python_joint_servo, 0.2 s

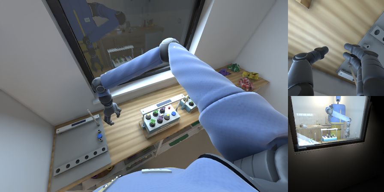R joints 89 7 -110 105 -71 -5 56, 597 130 149, -1 -1 -100, -66 75 0, 46, tips 0 -35 177, 15 33 178, -15 34 178. Torso joints 931. Base. Camera 136 -19 886, 66 -14 -74, -21 -98 0
arm.servo_j([1.557, 0.116, -1.927, 1.829, -1.236, -0.093, 0.982])
arm.gripper.move(0.046)
arm.move_thumb(0.000, -0.035, 0.177)
arm.move_index(0.015, 0.033, 0.178)
arm.move_middle(-0.015, 0.034, 0.178)
torso.move(0.931)
base.move(0.000, 0.000, 0.000)

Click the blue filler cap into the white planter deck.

arm.servo_j([1.512, 0.017, -1.935, 1.771, -1.225, -0.129, 1.061])
arm.move_thumb(0.000, -0.035, 0.176)
arm.move_index(0.015, 0.034, 0.178)
torso.move(0.929)
